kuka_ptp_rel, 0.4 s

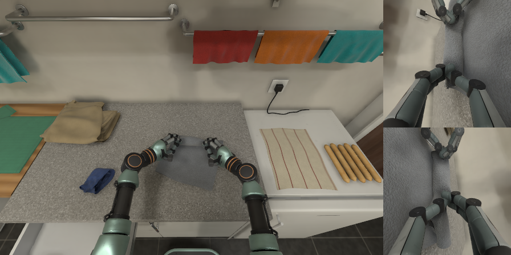R joints -7 -7 96 57 -40 -54, 558 -64 203, 77 57 -30, 40 -6 92, 0, tips 0 -1 143, 12 -4 143, -12 7 147. L joints 0 -5 91 58 -47 -57, 576 60 203, 69 -64 -33, -40 5 -92, 0, tips 0 3 144, 12 7 143, -12 -7 148. Torso joints 840. Base. Head 0 50. Camera 129 0 837, 64 0 -77, 0 -100 0

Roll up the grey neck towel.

R: PTP_REL {A1 0.34, A2 0.14, A3 2.51, A4 -9.06, A5 -6.96, A6 13.98}
R: GRIP(0.1)
L: PTP_REL {A1 0.48, A2 -0.11, A3 2.62, A4 -9.14, A5 -6.74, A6 12.23}
L: GRIP(0.6)
